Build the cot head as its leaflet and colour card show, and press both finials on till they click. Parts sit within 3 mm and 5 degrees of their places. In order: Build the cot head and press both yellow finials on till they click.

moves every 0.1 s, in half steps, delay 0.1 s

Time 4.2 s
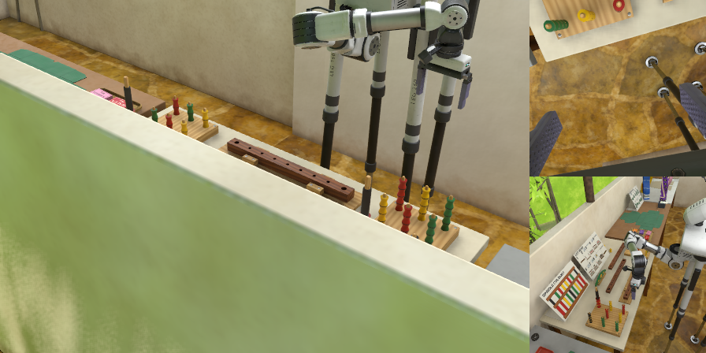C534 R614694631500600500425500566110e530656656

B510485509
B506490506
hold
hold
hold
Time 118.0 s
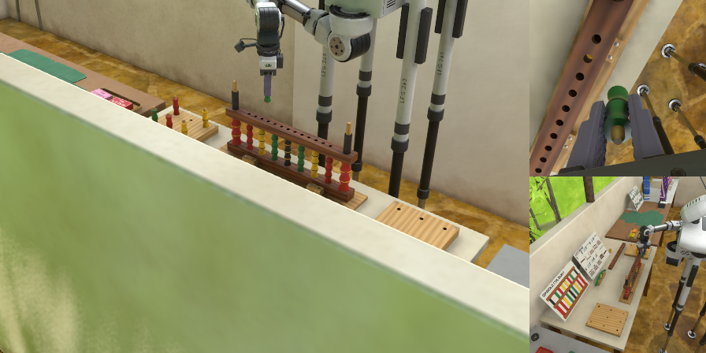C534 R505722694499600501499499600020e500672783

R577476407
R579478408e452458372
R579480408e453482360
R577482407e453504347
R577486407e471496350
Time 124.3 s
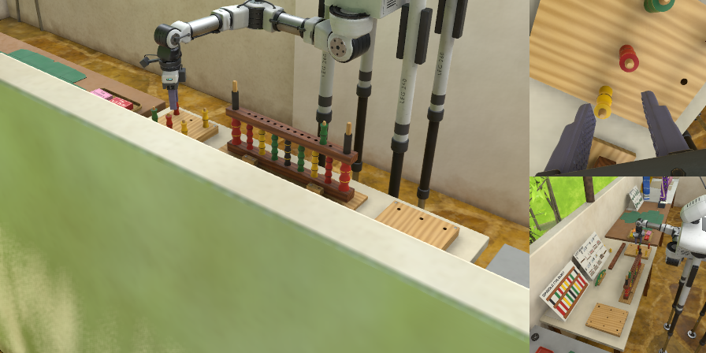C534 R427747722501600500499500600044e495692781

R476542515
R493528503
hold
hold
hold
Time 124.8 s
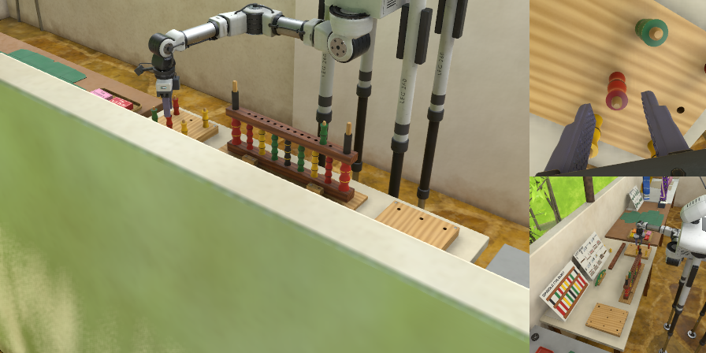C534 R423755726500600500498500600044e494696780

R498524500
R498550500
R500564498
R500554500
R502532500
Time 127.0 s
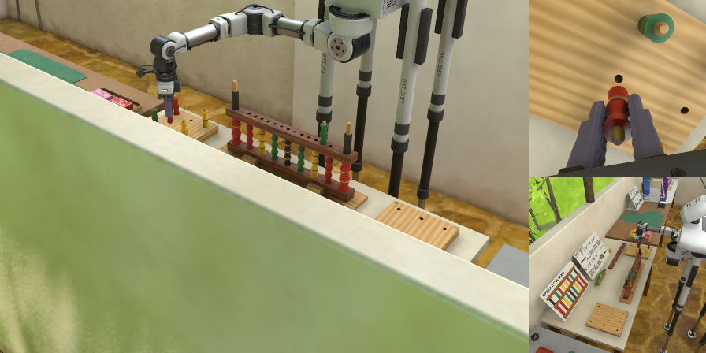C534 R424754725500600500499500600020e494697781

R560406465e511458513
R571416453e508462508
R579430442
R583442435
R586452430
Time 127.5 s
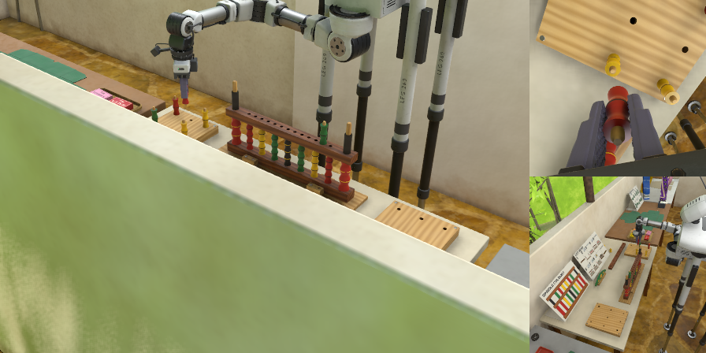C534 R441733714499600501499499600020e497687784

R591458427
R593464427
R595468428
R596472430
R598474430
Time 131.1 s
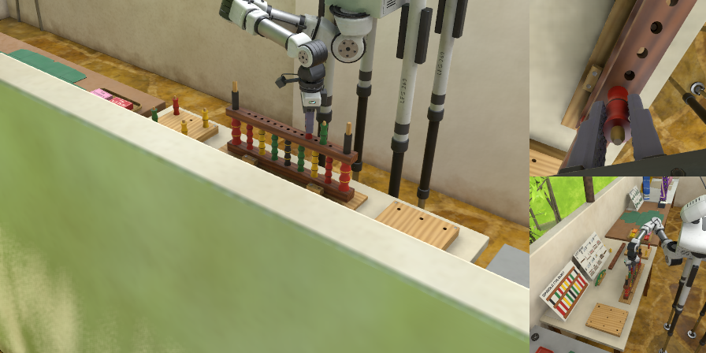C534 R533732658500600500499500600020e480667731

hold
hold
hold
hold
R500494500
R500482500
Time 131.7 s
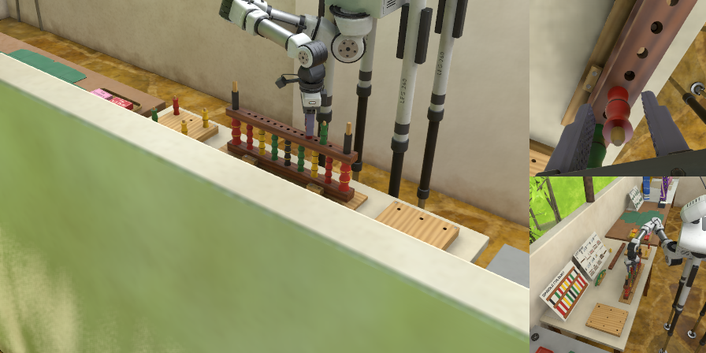C534 R533732658500600500498500600044e480667731

R500464500
R498442500
R489438504
R469448509
R444470520
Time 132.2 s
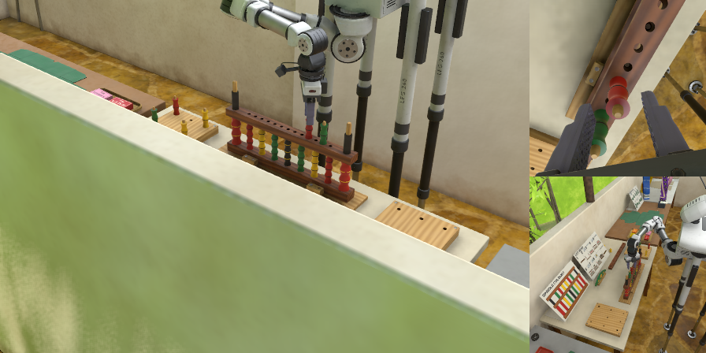C534 R532722658499600500498500600044e482664733

R419488530
R403504539
R395514545
R395520547
R394524549
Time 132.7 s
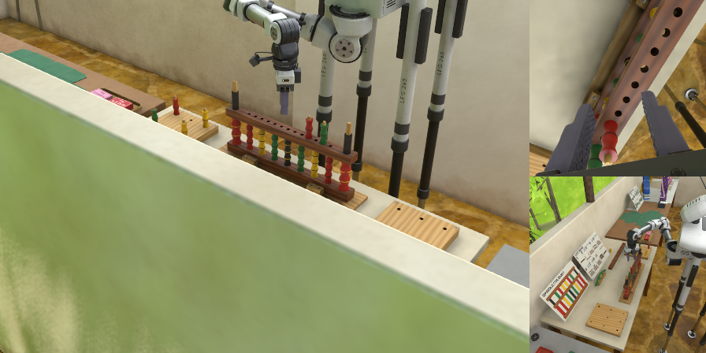C534 R512719666500600500499500600044e483670751

R396526550
R398526550
R398526550e522524554
R399528553
R399530555
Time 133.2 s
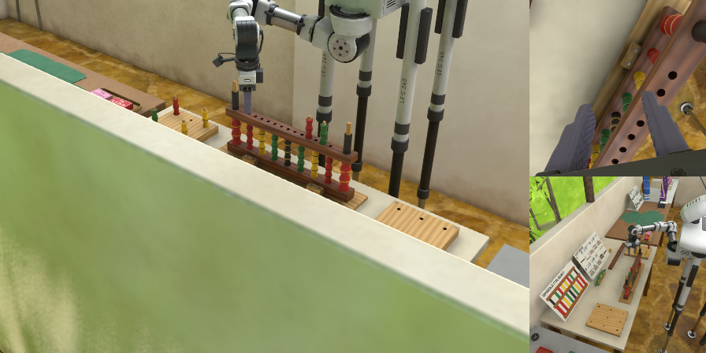C534 R486726678500600500499500600044e488680768

R402532557
R404534560
R407536563
R411538565
R413540566
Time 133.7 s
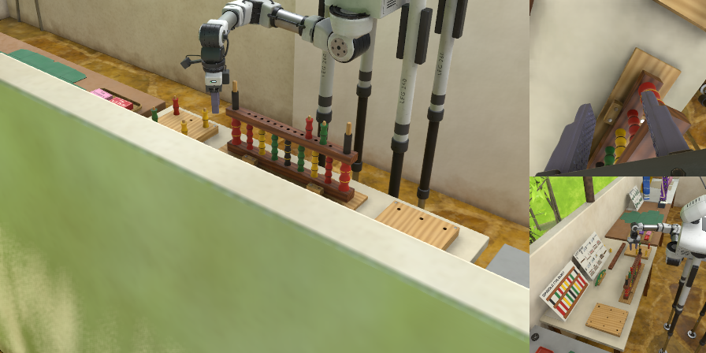C534 R462734693501600500499500600044e492686777

R415544566
R417546567
R426552563
R439558550
R460554532
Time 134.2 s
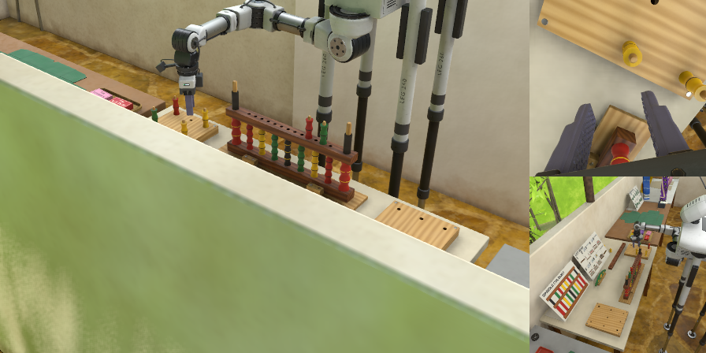C534 R441745710501600500499500600044e495692782

R480542516
R493526504
hold
hold
R500500498
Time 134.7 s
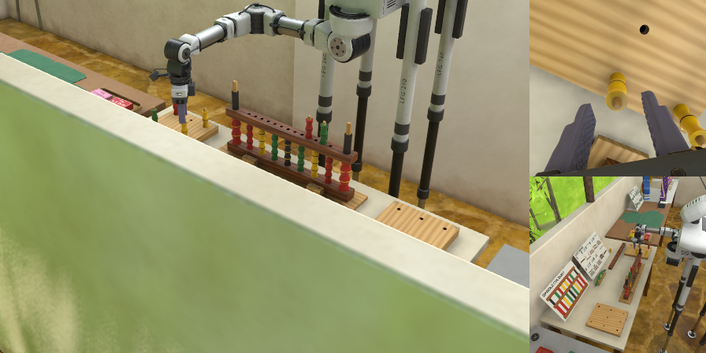C534 R436755715500600500498500600044e495697782

hold
R500504498
R500524498
R502548500
R502560500
R500554502
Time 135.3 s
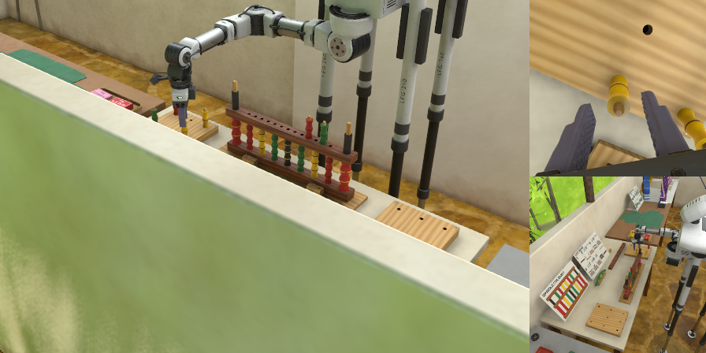C534 R436759714500600500498500600044e496699782

R500534500
hold
hold
R500500500500500500460
R500500500500500500460
R500500500500500500460
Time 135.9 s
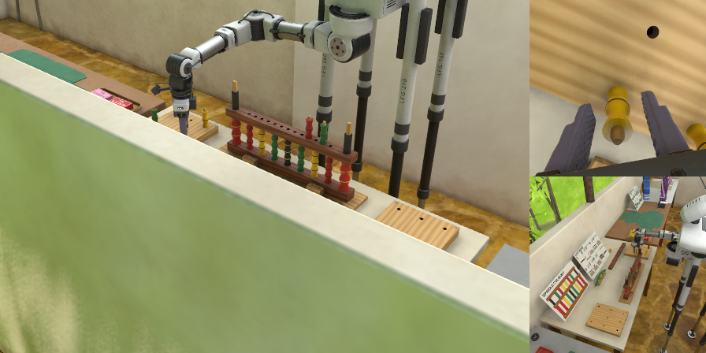C534 R436767715500600500499500600044e496702782

hold
R500500500500500500460
hold
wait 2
R500498500
R500488500
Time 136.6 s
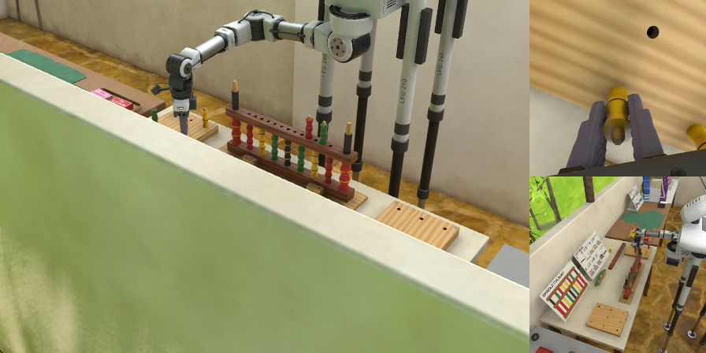C534 R436767714500600500498500600020e496702782

R500474498
R506450493
R516432485e500472502
R534422469e498468500
R552420455e493466494
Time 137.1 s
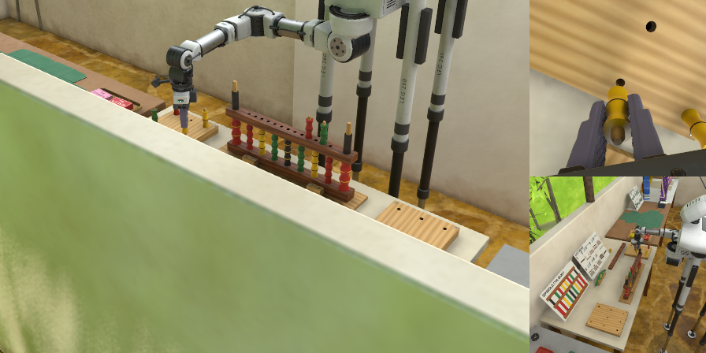C534 R437758713500600500499500600020e496698782

R564426445
R573434443
R580440440
R583444441
R589450445
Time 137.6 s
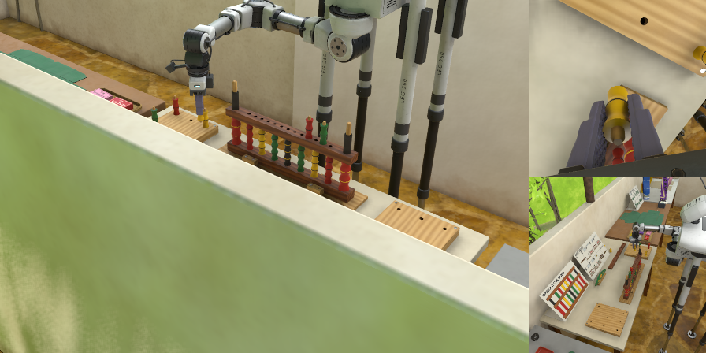C534 R453740700499600500499500600020e494689780

R590454447
R594456448
R596458450
R597460453
R597462455
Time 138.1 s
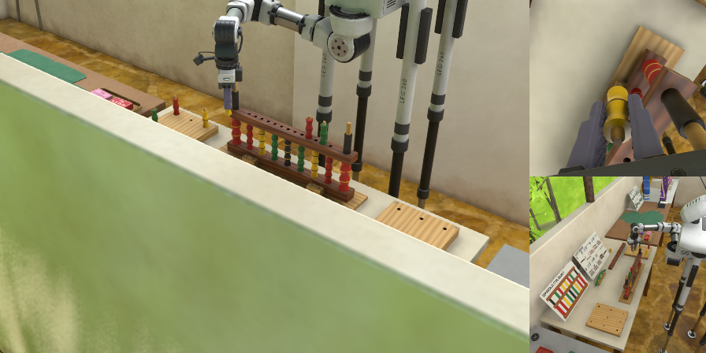C534 R476728687499600500499500600020e491682775

R599464453
R601464454
R601466456
R601468456
R600474458
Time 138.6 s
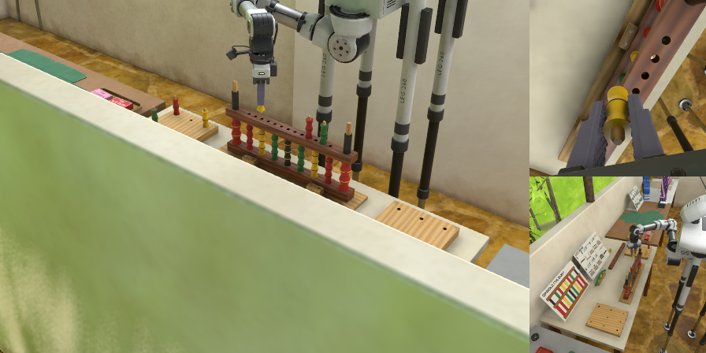C534 R501719675499600500499500600020e487672763

R594482458
R576498466
R555514476
R532526487
R512526494
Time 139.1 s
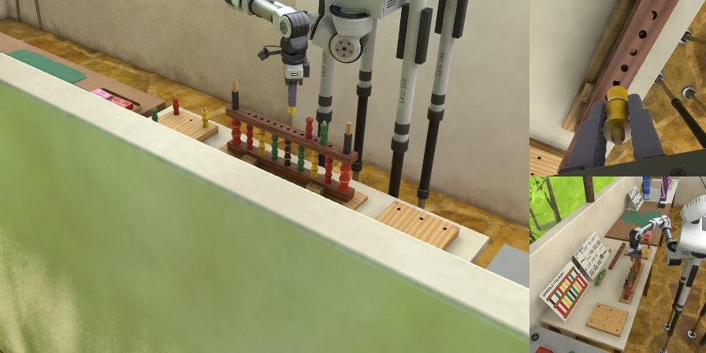C534 R522716666499600500499500600020e484664748

R502518499
hold
hold
hold
R500520500
R500538500
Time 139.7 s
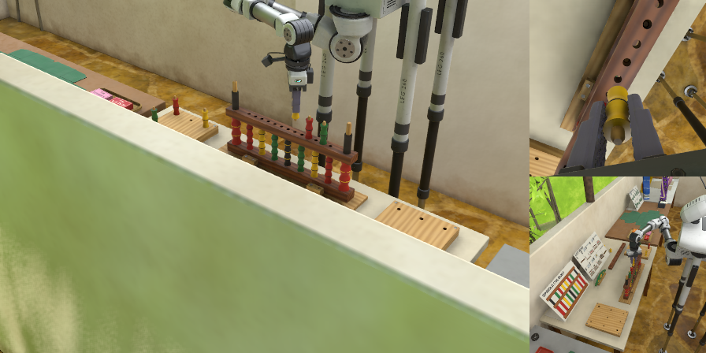C534 R523720666500600500499500600020e483665746

R500546500
R500538500
R500530500
R500522500
R500518500
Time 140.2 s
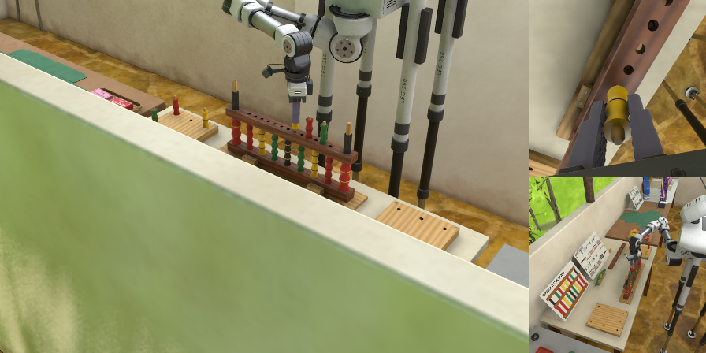C534 R523729665500600500498500600020e482669745

R500516500
R500510500
R500504500
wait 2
R500502500500500500524
hold
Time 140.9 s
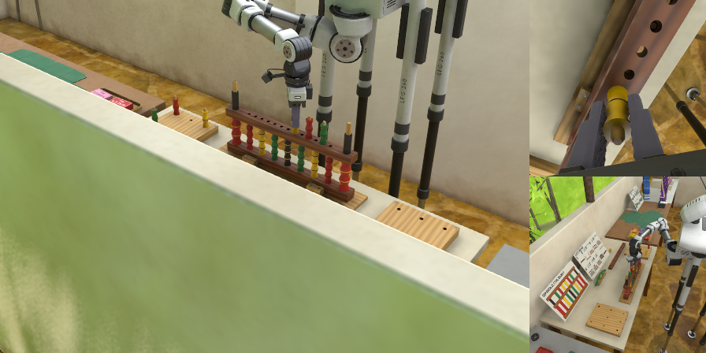C534 R523732666500600500499500600020e481671745

hold
hold
hold
hold
R500492500
R500482500
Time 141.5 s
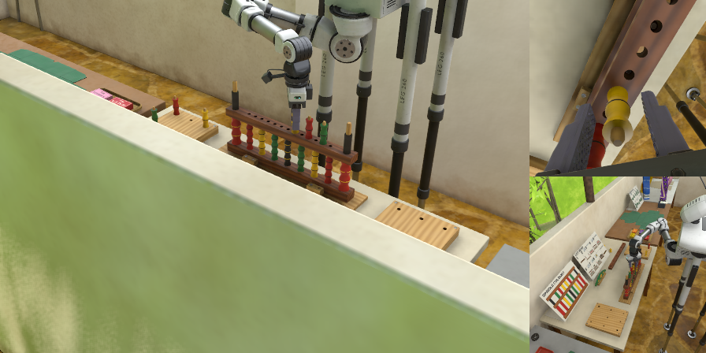C534 R523732666500600500499500600044e481671745

R500462500
R498440501
R488430509
R474440523
R457460545
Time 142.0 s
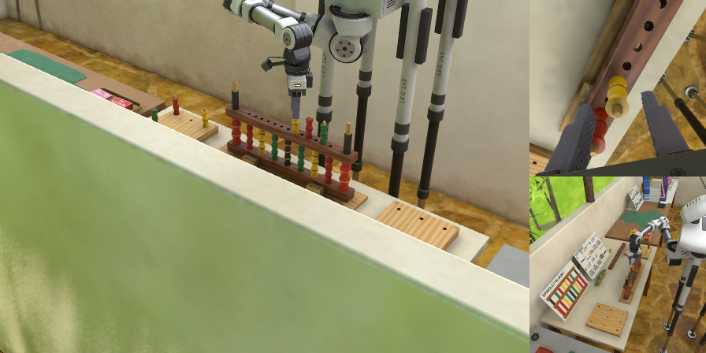C534 R523721666500600500499500600044e483667747

R441482570
R434502589
R436514598e546552620
R438522599e565532620
R440526601e580516615
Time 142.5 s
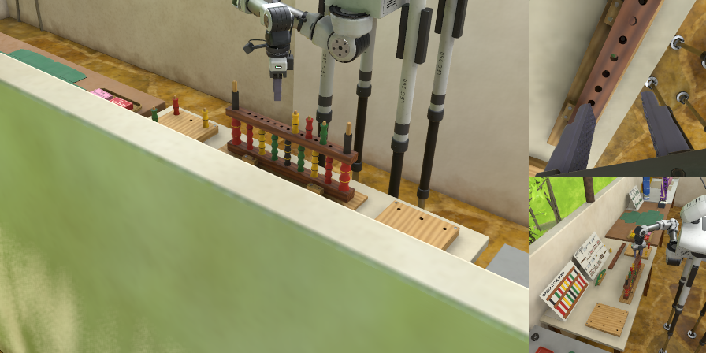C534 R509717684500600500499500600044e490674771

R440528601e583522603
R438528599e584518589
R433530593e581510574
R428532588e570514559
R423536583e554526543
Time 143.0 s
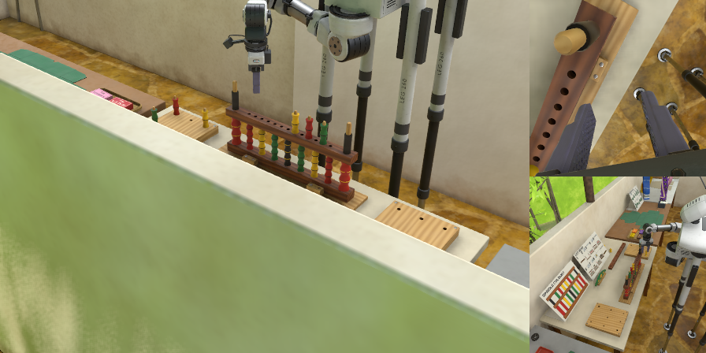C534 R493724709500600500499500600044e511679796

R415542573e532538528
R408548561e513536513
R404552550
R402556543
R404560535
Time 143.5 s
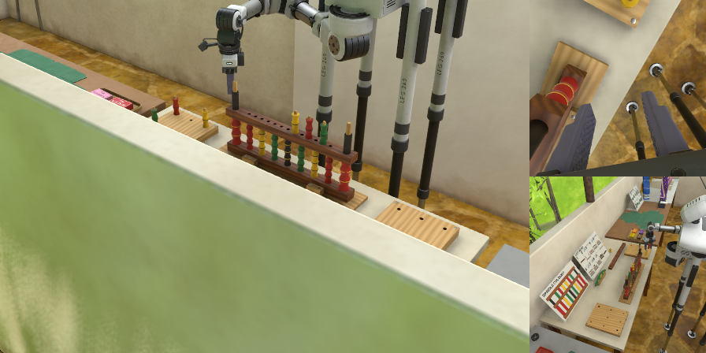C534 R472735726501600500499500600044e519687803

R411564529
R427566522
R450560513
R474548504
R490528500
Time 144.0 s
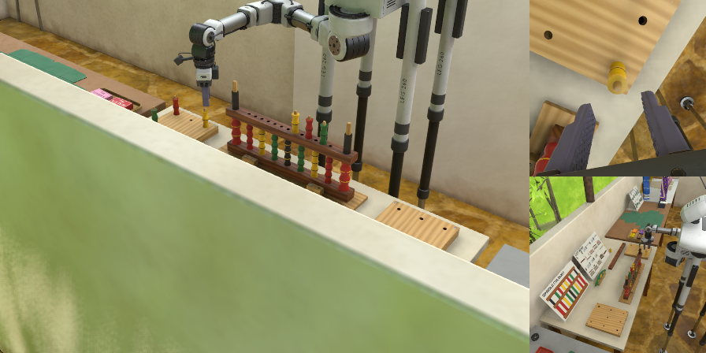C534 R453751734501600500498500600044e514695800

R499512498
hold
R500500498
hold
R500504500
R500526500
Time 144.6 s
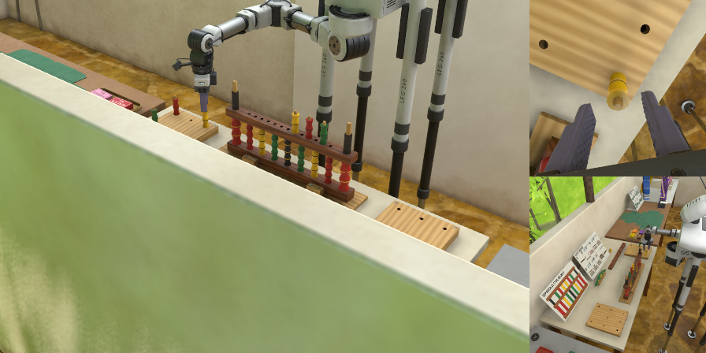C534 R452755734500600500499500600044e513697799

R500548500
R500560500
R500552500
R500534498
hold
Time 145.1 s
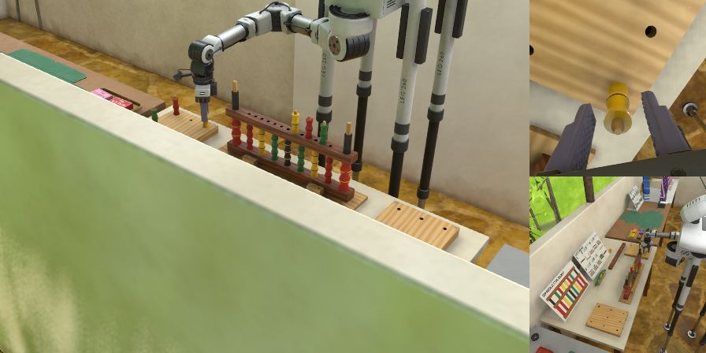C534 R452765734500600500499500600044e514702799

hold
R500498502500500500460
R500498502500500500460
R500500500500500500460
R500500500500500500464
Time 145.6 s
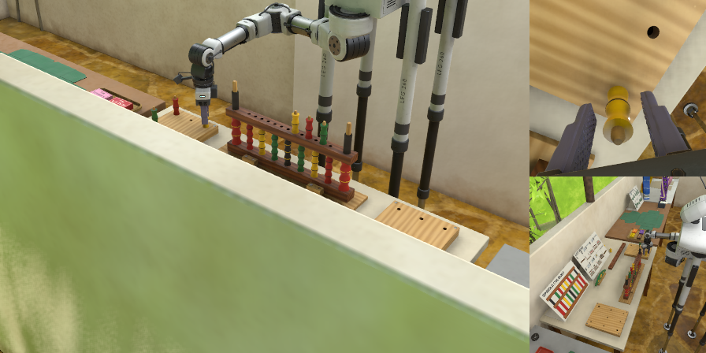C534 R452767734500600500498500600036e514702799

hold
hold
R500498500
R500488500
R502474499
R509450496e501484502
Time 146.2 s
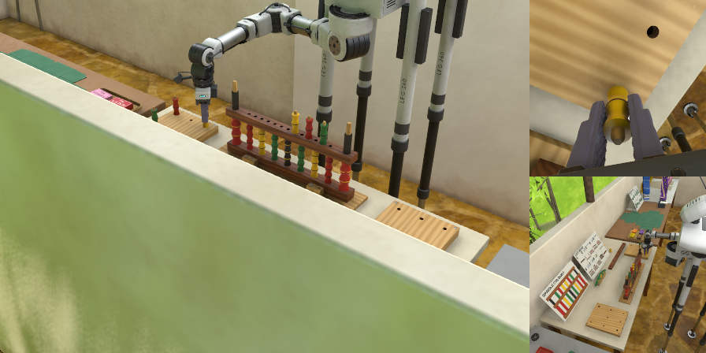C534 R452766734500600500498500600020e514702799

R520430492
R539416484
R559412477
R574416472
R581422468
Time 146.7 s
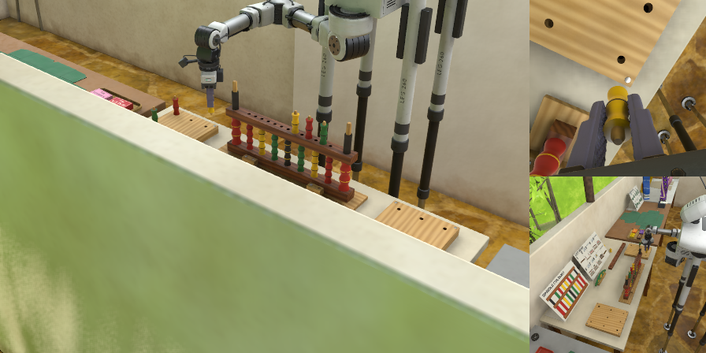C534 R459749731500600500499500600020e516694801

R585428460
R585432454
R583440443
R581448433
R579454424
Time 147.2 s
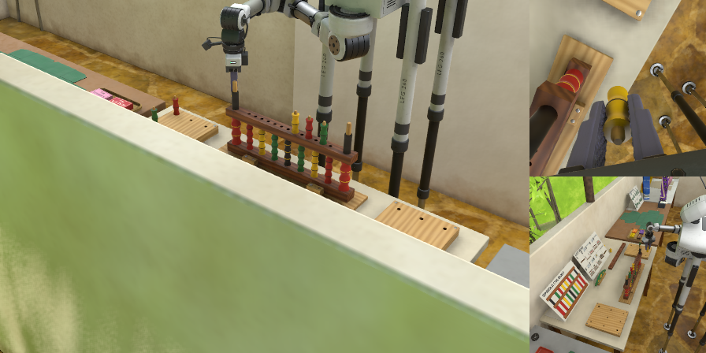C534 R479730720499600500499500600020e517684801

R574458419
R569462413
R566464409
R563468404
R562470401
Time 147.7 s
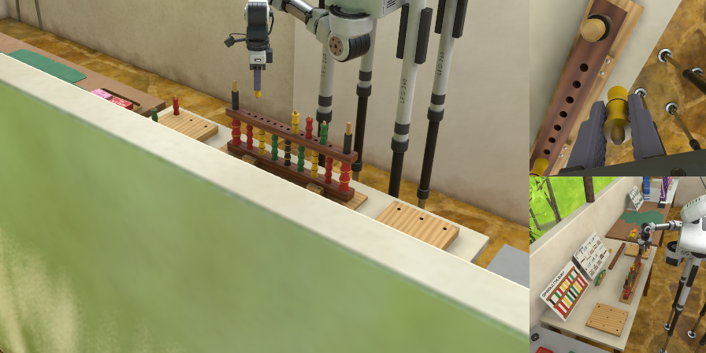C534 R497720700499600501499499600020e505673789

R558474403
R554480408e456448399
R544498424e466464416
R533516446e468498435
R517528469e470528460
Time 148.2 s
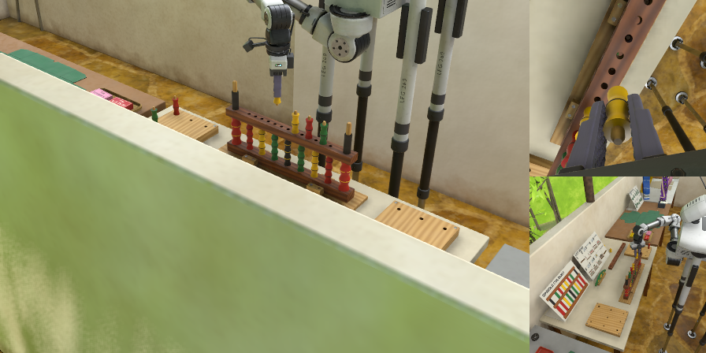C534 R511715678500600501498499600020e492660765

R507528487e478534480
R501518496e488524491
hold
hold
hold
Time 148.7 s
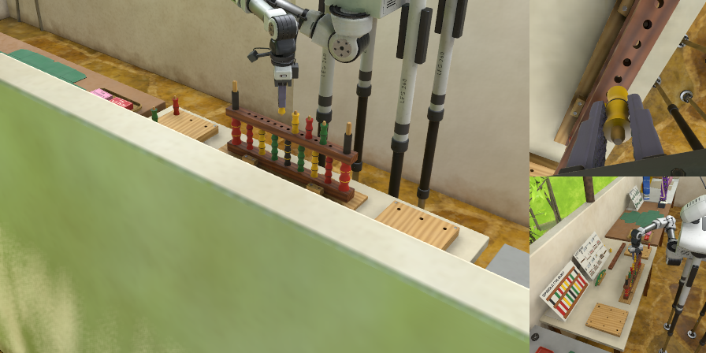C534 R514720673500600500499500600020e487665759

R500520500
R500538500
R500546500
R500538500
R500530500
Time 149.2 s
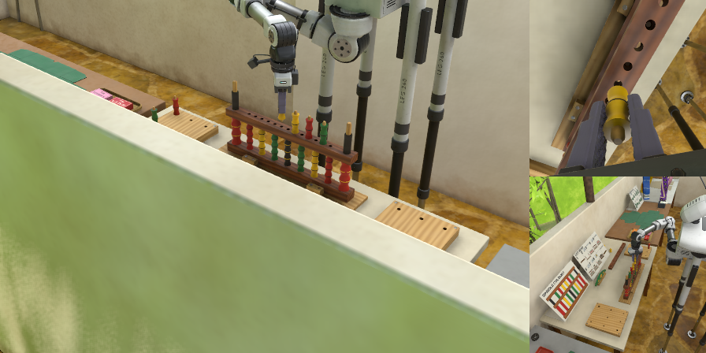C534 R514726673500600500499500600020e486668759

R500522500
R500518500
R500516500
hold
R500504500
